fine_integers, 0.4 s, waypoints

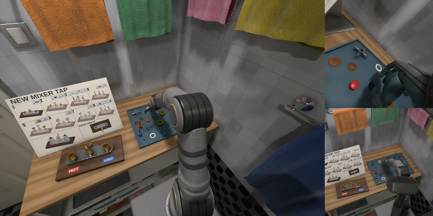R 543 -71 40, 0 0 -100, 99 -15 0, 18, tips 14 18 90, 14 60 91, 5 36 62. Base. Camera 14 122 624, 65 -32 -69, -45 -90 0
54275,-7136,4044,-23779,-20509,-5,1752,1369,1833,9021,1398,6048,9104,549,3641,6250,0,0,0

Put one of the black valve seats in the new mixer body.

54699,-7908,-91,-23905,-20365,-11,1683,1380,1824,8970,1403,6034,9085,558,3638,6245,7,-18,-3
